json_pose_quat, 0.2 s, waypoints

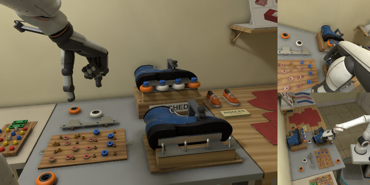R 536 73 257, 0 0 -100, 94 -34 0, 72, tips 22 1 177, 21 126 178, 9 62 106, -14 57 94, -31 56 85. Base. Camera -110 -239 516, 90 20 -38, 19 -98 -5
{"arm": {"position": [0.536, 0.073, 0.257], "rotation": [0.000, 0.817, 0.576, -0.001], "gripper": 0.072, "thumb": [0.022, 0.001, 0.177], "index": [0.021, 0.126, 0.178], "middle": [0.009, 0.062, 0.106], "ring": [-0.014, 0.057, 0.094], "little": [-0.031, 0.056, 0.085]}, "base": [0.000, 0.000, 0.000]}

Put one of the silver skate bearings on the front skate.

{"arm": {"position": [0.535, 0.100, 0.240], "rotation": [0.000, 0.856, 0.518, -0.001], "gripper": 0.062, "thumb": [0.022, 0.009, 0.177], "index": [0.021, 0.116, 0.178], "middle": [0.008, 0.061, 0.106], "little": [-0.030, 0.056, 0.085]}, "base": [0.000, 0.001, 0.000]}
